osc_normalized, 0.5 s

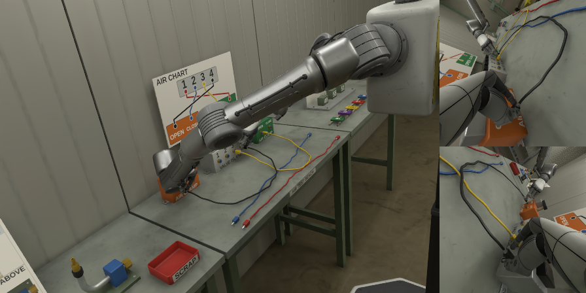R 760 -78 61, 42 4 -90, -2 100 4, 13, tips 15 30 134, 16 72 136, 7 47 80, -11 44 71. L 742 342 57, 44 -2 -90, -2 100 -4, 0, tips 17 -39 133, 17 -63 135, 7 -47 73, -11 -44 64. Base. Camera -227 1085 720, 65 -65 -39, -75 -64 -16

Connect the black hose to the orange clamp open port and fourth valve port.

[-0.005, 0.000, 0.003, 0.000, 0.000, 0.000, 0.74, 0.000, 0.000, 0.000, 0.000, 0.000, 0.000, 0.000, 0.000, 0.000, 0.000, 0.000, 0.000, 0.068, 0.000, -0.002, 0.000, 0.000, 0.000, 1.00, 0.000, 0.000, 0.000, 0.000, 0.000, 0.000, 0.001, -0.007, -0.023, 0.000, -0.007, -0.017, -0.002, 0.000, 0.001]
